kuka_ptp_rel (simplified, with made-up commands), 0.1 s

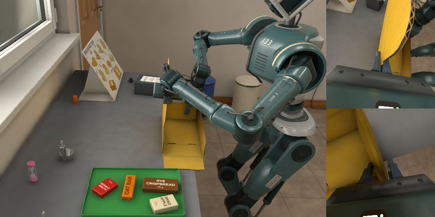R joints 73 35 -101 120 53 -82 97, 383 -107 44, 25 -4 -97, -12 -99 1, 43. L joints 58 44 -54 96 101 -71 -51, 492 98 194, 3 -71 -70, -100 1 -6, 3. Torso joints 413. Base. Camera 532 1256 761, -2 -89 -46, -100 0 4

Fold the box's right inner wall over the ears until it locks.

R: PTP_REL {A1 -0.36, A2 -0.16, A3 -1.57, A4 0.27, A5 -6.54, A6 0.02, A7 1.81}
R: GRIP(26.7)
L: GRIP(0.0)
